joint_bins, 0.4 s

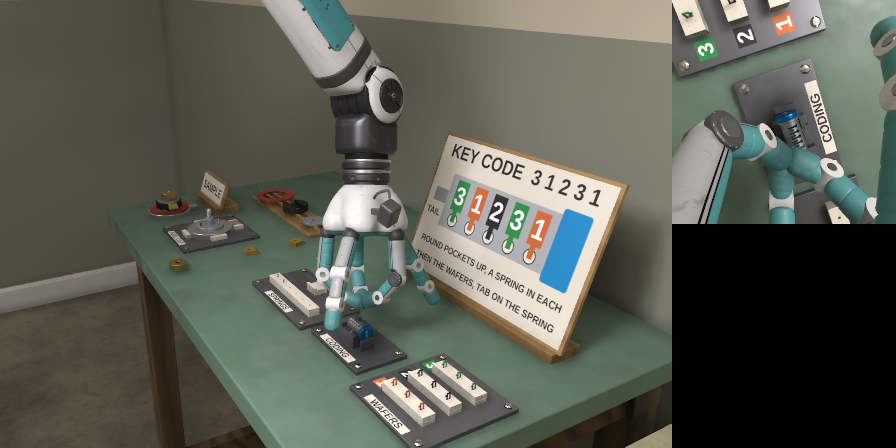R joints 5 66 76 -19 50 -92, 628 -116 49, -20 -24 -95, -21 96 -20, 0, tips 0 -5 132, 89 -29 145, 6 4 133, -6 5 134, -100 -32 140. Torso joints 807. Base. Camera 173 -657 426, 57 74 -36, 80 -61 0

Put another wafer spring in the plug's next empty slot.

128 128 127 128 129 143 0 128 128 128 128 128 128 128 128 128 128 128 128 128 128 128 128 128 128 128
